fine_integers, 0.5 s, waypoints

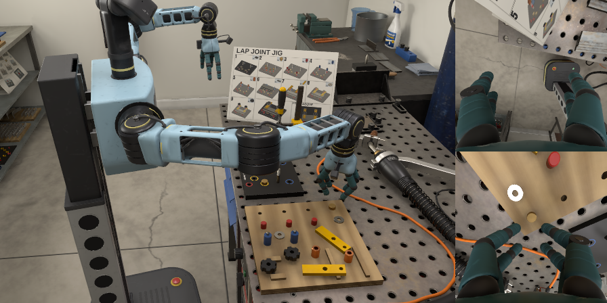R 586 -264 74, 5 6 -100, -76 65 0, 31, tips 19 -23 131, 19 23 131, -19 23 131, -19 -23 131. L 387 417 207, 0 0 -100, 0 -100 0, 112, tips 19 66 131, 19 -66 131, -19 -66 131, -19 66 131. Base. Camera 47 -1071 777, 22 82 -53, 96 -27 -1
58635,-26393,7417,-12896,27866,558,3054,1857,-2341,13132,1857,2333,13120,-1857,2326,13128,-1857,-2301,13073,38721,41750,20726,31400,-1,-31,11170,1855,6607,13105,1857,-6614,13101,-1857,-6614,13101,-1857,6609,13103,0,0,0

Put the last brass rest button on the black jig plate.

58517,-26132,3525,-12891,27832,465,2776,1857,-2043,13130,1857,2087,13118,-1857,2089,13131,-1857,-2111,13123,38735,41740,20725,31407,1,-15,11170,1856,6607,13106,1857,-6614,13101,-1857,-6614,13101,-1857,6609,13103,-10,-1,-1
